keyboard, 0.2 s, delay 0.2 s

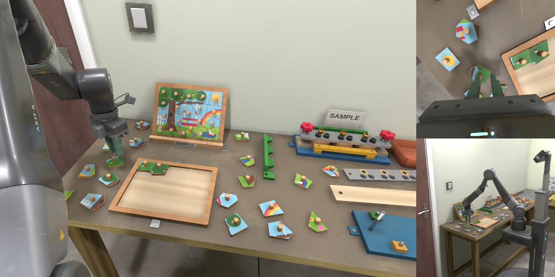R -280 473 563, 1 100 0, 85 0 -53, 23. Base. Camera 1331, 1 60 80, 100 -2 0

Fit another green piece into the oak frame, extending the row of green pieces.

> a2 f5 w1 e2
